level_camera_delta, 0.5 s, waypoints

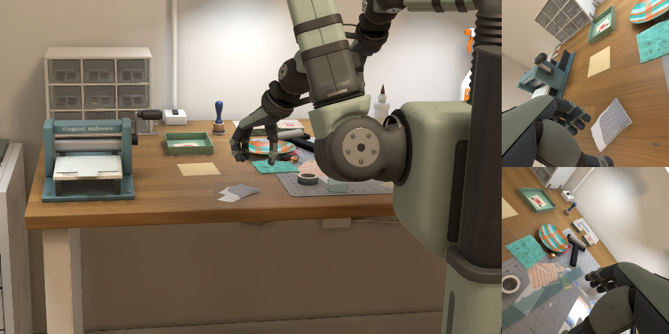R 224 325 1721, 0 100 0, -17 0 99, 81, tips 13 -10 103, 18 89 104, 3 90 105, -11 90 102. L 26 454 1621, 3 100 -1, 82 -3 -57, 50, tips 12 -9 105, 18 -71 106, 3 -70 106, -11 -71 102. Camera 546, 1 28 96, 100 -2 0

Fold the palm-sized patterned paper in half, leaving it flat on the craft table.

R500500500500500500500 L512461493500500502510t500506500i500496500m500495500r500495500
